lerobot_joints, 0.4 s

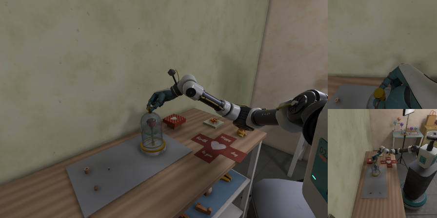R joints 28 56 110 53 -65 76, 587 -403 239, 48 60 -64, 77 -64 -3, 10, tips 16 30 124, 16 64 126, 6 45 63, -10 43 56, -22 41 51. Torso joints 269. Base. Camera 321 293 540, 25 -89 -38, -97 -26 -3
{"j1.pos": 28.2, "j2.pos": 56.2, "j3.pos": 109.5, "j4.pos": 52.9, "j5.pos": -65.3, "j6.pos": 76.2, "grip.pos": 10, "thumb_x.pos": 16.4, "thumb_y.pos": 29.5, "thumb_z.pos": 124.4, "index_x.pos": 15.8, "index_y.pos": 63.8, "index_z.pos": 125.6, "middle_x.pos": 6.4, "middle_y.pos": 44.6, "middle_z.pos": 63.1, "ring_x.pos": -10.0, "ring_y.pos": 43.4, "ring_z.pos": 55.6, "little_x.pos": -22.0, "little_y.pos": 41.4, "little_z.pos": 50.8, "t1.pos": 268.5, "forward.pos": 0.0, "left.pos": 0.0, "turn_left.pos": 0.0}

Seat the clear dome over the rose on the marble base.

{"j1.pos": 24.0, "j2.pos": 58.8, "j3.pos": 112.9, "j4.pos": 50.9, "j5.pos": -61.5, "j6.pos": 79.5, "grip.pos": 0, "thumb_x.pos": 18.9, "thumb_y.pos": 53.3, "thumb_z.pos": 116.2, "index_x.pos": 18.9, "index_y.pos": 42.1, "index_z.pos": 117.2, "middle_x.pos": 6.4, "middle_y.pos": 44.1, "middle_z.pos": 63.8, "ring_x.pos": -10.3, "ring_y.pos": 42.8, "ring_z.pos": 55.9, "little_x.pos": -21.6, "little_y.pos": 41.4, "little_z.pos": 50.7, "t1.pos": 268.6, "forward.pos": 0.0, "left.pos": 0.0, "turn_left.pos": 0.0}
